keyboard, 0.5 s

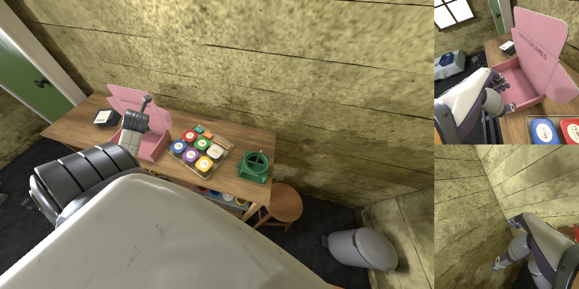R 554 356 -128, 25 36 90, 94 -33 -13, 96, tips 15 -12 123, 21 106 124, 4 106 125, -13 107 122, -28 104 102. L -345 527 460, 12 93 36, 95 0 -30, 38, tips 15 -21 125, 21 -73 126, 4 -73 125, -12 -74 122, -28 -76 109. Base. Head 36 54. Camera 753, 0 81 58, 100 0 0

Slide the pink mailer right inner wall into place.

L> d12 f71 w36 k1 x1
